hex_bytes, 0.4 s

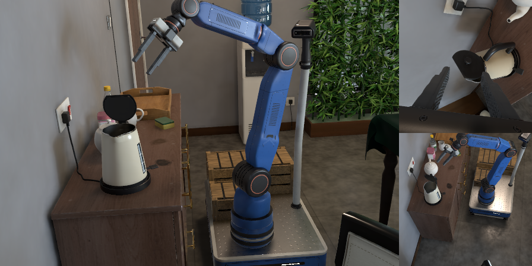R -218 285 1489, -58 66 -47, 60 74 30, 60. Camera 683, -2 35 94, 100 5 0

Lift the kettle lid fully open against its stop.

done
